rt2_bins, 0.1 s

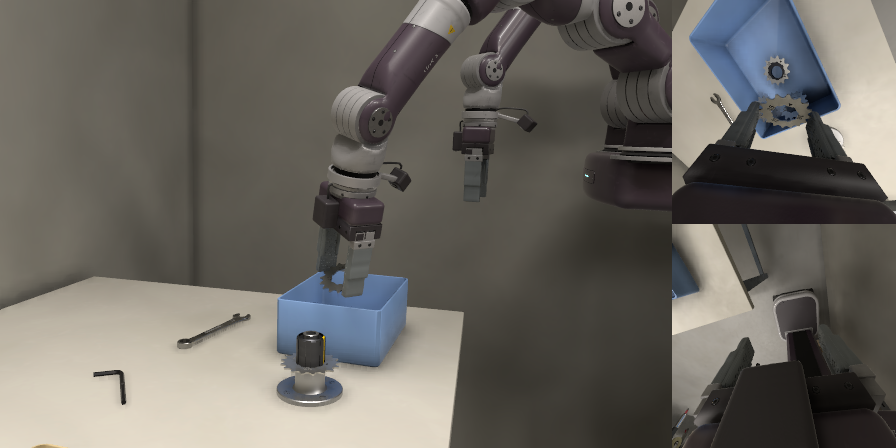R 344 67 207, 0 0 -100, 0 -100 0, 94. L 475 452 116, 18 -17 -97, -74 62 -25, 67. Camera 206 1208 308, 34 -93 -15, -94 -35 3

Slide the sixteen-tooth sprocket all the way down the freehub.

0 128 128 128 128 128 128 0 127 143 128 142 121 111 101
